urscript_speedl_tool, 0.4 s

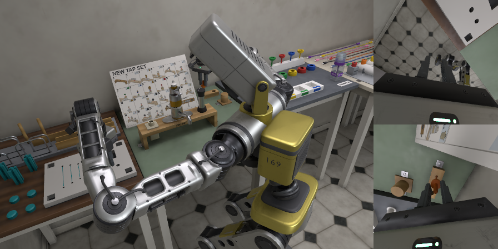R 43 658 1378, 0 100 0, -81 0 59, 23. L -302 555 610, 0 100 0, 52 0 86, 28. Base. Camera 1535, -5 56 83, 100 8 0

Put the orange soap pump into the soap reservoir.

speedl(in_tool([-0.001, 0.000, -0.001, -0.01, 0.02, 0.00]), a=5) # right
rq_move(226) # right
speedl(in_tool([0.000, 0.000, 0.000, 0.00, 0.00, 0.00]), a=5) # left
rq_move(190) # left
set_base([0.000, 0.000, 0.000])
